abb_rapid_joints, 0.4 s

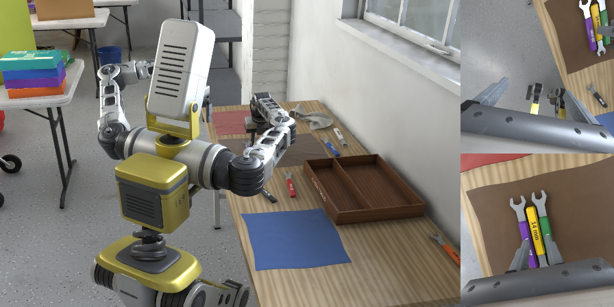R joints 91 0 -93 42 -88 74 4, 618 9 48, 20 16 -97, 61 -79 0, 31. L joints 118 42 -99 97 112 -97 54, 439 188 197, 0 0 -100, 0 -100 0, 110. Torso joints 220. Base. Camera -884 -681 866, 78 42 -47, 48 -88 0
T_ROB_R: MoveAbsJ [90.7,-0.1,-92.9,41.9,-88.5,73.6,4.4], vmax, fine, tool0;
T_ROB_R: g_MoveTo 30.9;
T_ROB_L: MoveAbsJ [118.2,42.2,-99.2,96.8,111.8,-97.4,54.3], vmax, fine, tool0;
T_ROB_L: g_MoveTo 110.0;
Set_torso [219.5];
Set_base [0.0,0.0,0.0];

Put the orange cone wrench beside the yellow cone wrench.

T_ROB_R: MoveAbsJ [94.1,18.9,-92.8,67.6,-88.6,75.8,11.4], vmax, fine, tool0;
T_ROB_R: g_MoveTo 39.9;
